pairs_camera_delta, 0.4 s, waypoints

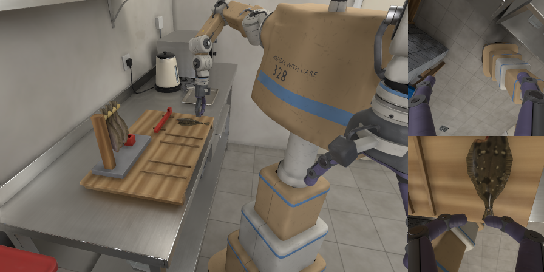R -15 -91 1131, -3 92 38, 25 -36 90, 24, tips 0 -21 130, 0 20 131. L 201 102 330, 0 84 54, -45 -49 75, 126, tips 0 75 146, 0 -74 147. Base. Camera 1531, 1 -84 -54

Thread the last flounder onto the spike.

R: position x=+12 y=+8 z=+23 rotation rx=+10.1 ry=-3.1 rz=-3.4 index index_x=+0 index_y=+1 index_z=+0 | L: position x=+0 y=+0 z=+0 rotation rx=+0.0 ry=-0.1 rz=+0.1 | base forward=+0 left=+0 turn_left=+0.0
